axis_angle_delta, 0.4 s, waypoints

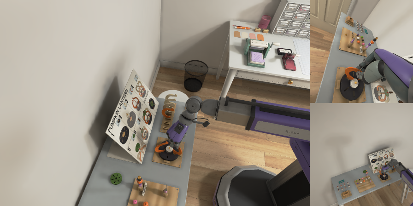R 656 -134 137, -1 0 -100, 72 69 0, 0, tips 15 41 122, 23 55 121, 6 55 123, -8 29 65, -17 31 58. Base. Camera 803 346 1070, -5 -62 -78, -100 7 1

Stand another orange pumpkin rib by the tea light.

position: 0.0 -0.1 -0.8; rotation: 0.67 0.52 0.53 1.9; thumb: 0.1 0.7 -0.2; index: 0.0 -0.2 -0.1; middle: 0.0 -0.4 -0.2; ring: 0.0 0.0 -0.2; little: 0.1 0.0 0.1
